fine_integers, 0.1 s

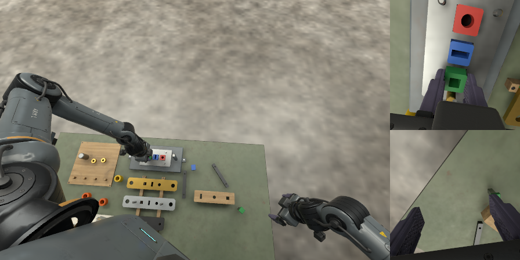R 350 -300 212, 0 0 -100, -98 18 0, 94. L 211 354 61, 0 -1 -100, -87 -50 0, 30. Base. Camera 206 31 941, 30 20 -93, 56 -83 0
35028,-29969,21205,-20131,24057,8,9400,21106,35357,6102,27159,-15645,80,2971,0,0,0

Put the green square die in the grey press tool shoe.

35033,-29983,21209,-20130,24059,6,9400,21100,35367,5228,27155,-15643,78,4479,7,-5,-1
